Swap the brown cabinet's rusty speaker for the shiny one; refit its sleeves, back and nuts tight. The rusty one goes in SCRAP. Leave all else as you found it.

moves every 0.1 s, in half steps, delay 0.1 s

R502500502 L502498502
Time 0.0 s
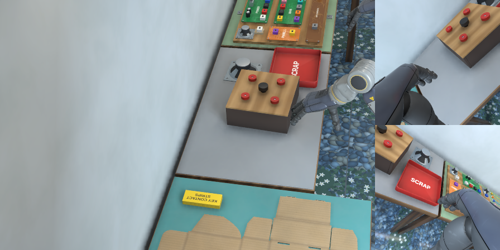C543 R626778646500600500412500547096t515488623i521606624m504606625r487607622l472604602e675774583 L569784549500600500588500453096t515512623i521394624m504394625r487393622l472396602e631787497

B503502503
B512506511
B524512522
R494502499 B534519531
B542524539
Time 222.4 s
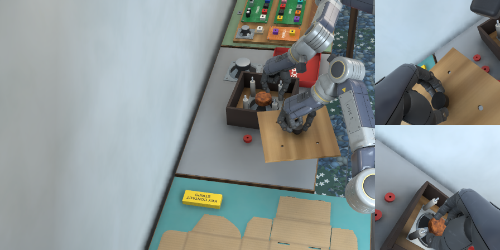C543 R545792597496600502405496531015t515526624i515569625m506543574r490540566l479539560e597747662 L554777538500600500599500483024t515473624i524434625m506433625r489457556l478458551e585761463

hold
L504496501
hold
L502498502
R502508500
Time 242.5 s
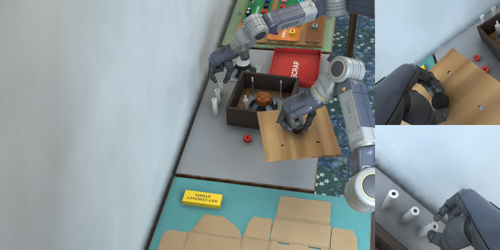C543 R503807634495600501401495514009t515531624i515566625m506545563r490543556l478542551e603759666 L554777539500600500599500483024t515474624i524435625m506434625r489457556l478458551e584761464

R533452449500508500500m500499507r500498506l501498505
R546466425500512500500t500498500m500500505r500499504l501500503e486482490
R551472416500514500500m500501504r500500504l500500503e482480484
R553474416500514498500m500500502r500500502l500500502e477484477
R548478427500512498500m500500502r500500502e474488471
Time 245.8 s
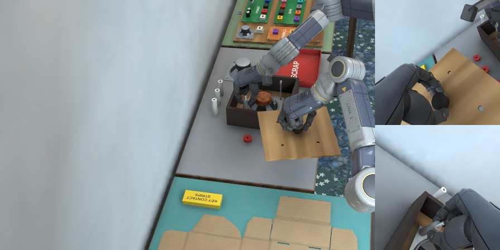C543 R522807604496600501405496532005t515532625i515560626m506543574r490540566l479539560e597758659 L554777538500600500599500483025t515474624i523434625m507434624r489457556l478458551e584761464

Rm500500497r500500497l501500497
R502496502m500500497r500500497l501500497
R502488502t501508498i501493498m500500497r500500497
R502476502t500504499i500496499m500500497r500500497l500500498
R502454500m500500497l500501498
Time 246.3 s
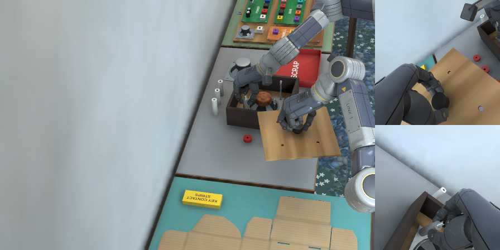C543 R522807604496600501405496532004t515533624i516560625m507544569r490540562l479539555e597758659 L554777538500600500599500483025t515474624i523434625m507434624r489457556l478458551e584761464

R502436502r499501498
R504424501e492462499
R503420504e494454503
R495434521500498500500
R486454542500496500500
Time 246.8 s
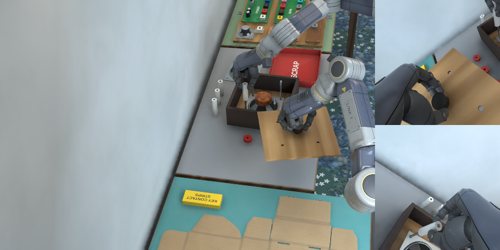C543 R522789605496600501405496532004t515533624i515560626m507544567r490540559l479540553e595749660 L554777538500600500599500483025t515474624i523434625m507434624r489457556l478458551e584761464

R477486568500494500500
R471514583500492500500
R470528591500492500500e533520534
R470528591500492502500t501506499i501494498r500501500e530514530
R470526589500492502500t501507498i501493497m500500499r500502499l500501500e525516523
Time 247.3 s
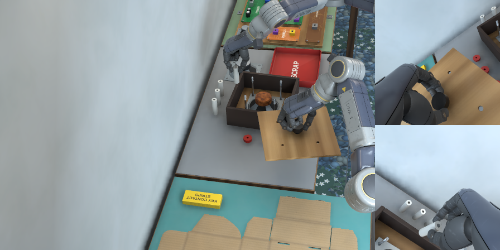C543 R515787623497600501403496526004t515533624i515560626m507544567r490540559l479540553e602750668 L554777539500600500599500483025t515474624i523434625m507434624r489457556l478458551e584761464

R470530587500492500500t501509497i501492497m500501498l500501499e520520515
R472540577500494500500t501510497i501491497m500501498r500501498l500501498e515524508
R478550562500496502500t501511497i502490497m500501498r500501498e510528503 Li499512496m499509497
R489558536m500500498r500501498e508530499
R500560514e503530495
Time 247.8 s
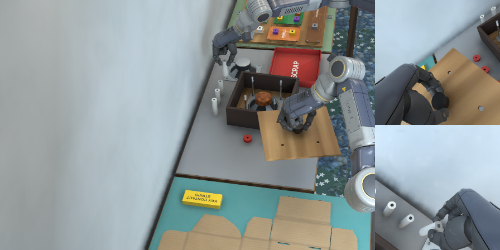C543 R507798646496600501402496519004t515533624i516559625m507545564r490542557l478542552e607755672 L554777539500600500599500483025t515474624i523434625m507434624r489457556l478458551e584761464

R502546502500500500500t501508497i501491497
R502530500t500505499i500494499
R502520498t501504499i500496499m500500501r500499501l500500501
R502514500m500500502r500499502l500499502
R502508500m500499503
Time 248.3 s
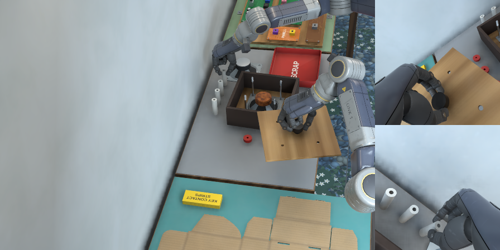C543 R506810647496600501402496519004t515533624i516560626m507545563r490543557l478542551e608761671 L554777539500600500599500483025t515473624i523434625m507434625r489457556l478458551e584761464

hold
hold
R502498500t500502499i500497499
R502496500t500499500i500499500m500501499
Rt500499500i500502500
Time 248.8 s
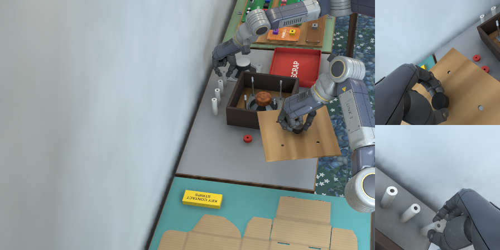C543 R506811648496600501402496519005t515532624i516560625m507544566r490542558l478541553e608762671 L554777539500600500599500483025t515473624i523434625m507434625r489457556l478458551e584761464

R504494499t500498500i500503500
R504484499t500497500i499504500
R504470497t500495500i499506500m500500502r500499502l500500501
R505450495m500499505r500500502l500500502
R512434488t500497500i500503500m499500504r500500502e499468508
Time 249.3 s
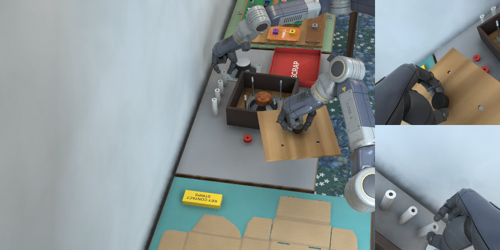C543 R507806647496600501402496519013t515528624i515566625m507544566r490541560l478541554e608761671 L554777539500600500599500483025t515473624i523434625m507434625r489457556l478458551e584761464

R531438465500504500500t500490500i500510500m499501504r500500502l500500502e501468510
R551452442500506498500t500482500i500517500m500500502r500500502e503478508
R563474429499508496500t500483500i500516500m500500502r500500502l500500502e501486504
R570492424499508496500m500499503r500500502
R571500419500508498500r500500502l500500502
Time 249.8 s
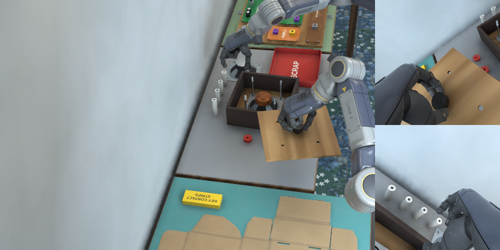C543 R518794634497600501403497524040t515509624i515585626m506544572r490542563l478541557e609754674 L554777538500600500599500483025t515473624i523434625m507434625r489457556l478458551e584761464

R570502420498508498500r500500502l501500501
R565502428497508496500m500500501e484498486
R556502440499506496500r500499501l501499501
R538500456500504498500
R524500472500502498500r500499501
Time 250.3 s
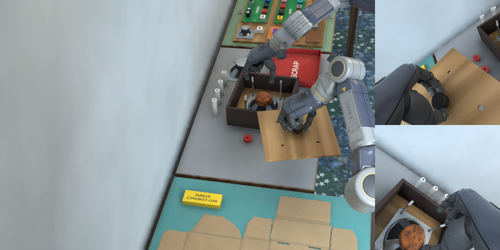C543 R535795614499600500405499531043t515507624i515586626m506544574r490541565l479540559e606754671 L554777538500600500599500483025t515473624i523434625m507434625r489457556l478458551e584761464

Rl500499501
R504498497
hold
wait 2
Rt500498500i501503500m500500504
Rt500492501i504510501m499504522
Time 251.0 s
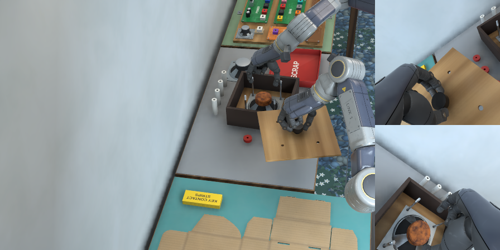C543 R537794612500600500405500531043t515507624i515586626m506544575r490540566l479539560e605755670 L554777538500600500599500483025t515473624i523434625m507434625r489457556l478458551e584761464

Rt500486500i506515500m499527543
Rt500485499i506515498m500552543
Rt500489498i505508498m501554525
Rt500495499m501535506
Rm501515500
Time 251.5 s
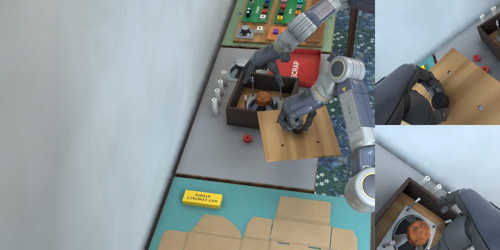C543 R537794612500600500405500531096t515489623i523605625m506597626r490540566l479539560e605755670 L554777538500600500599500483025t515473624i523434625m507434625r489457556l478458551e584761464

hold
R502502500t500503501i500493501m500496499
R502510500t500512501i500485501m500489499
R502522500500502500500t500515501i500486500m500489499
R502538502t500512500i500490500m500488500
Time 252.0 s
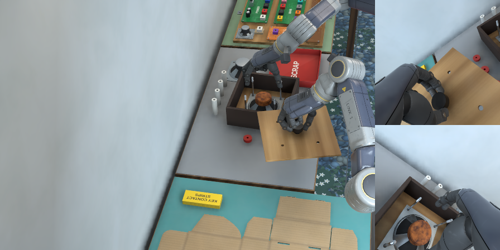C543 R537796612500600500405500531084t515496625i524593626m506597625r490540566l479539560e605755670 L554777538500600500599500483025t515473624i523434625m507434625r489457556l478458551e584761464

R502550500t500504500m500494501e506522499
R502550500t500504500m500495500e506520499
R504546499t500505500i500499500m500499500e506524497
R504536499t500511500i500496500m500497500r500500498l500501498e504518497
R502526502t500502500i500499500m500498500r499500500l501500500
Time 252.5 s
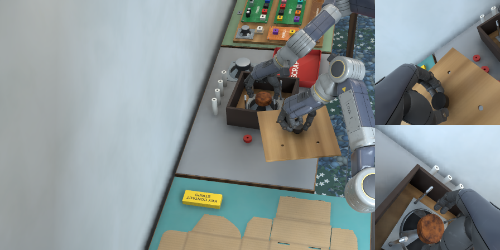C543 R537809612500600500405500532065t515507624i523586626m506588625r490540566l479539560e606761669 L554777538500600500599500483025t515473624i523434625m507434625r489457556l478458551e584761464

Rt500498500i500501500m500499500r500500501
R502502500r500500501l500500501
hold
hold
Rt500504500i500497500m500496500
Rt500505500i500496500m500495500
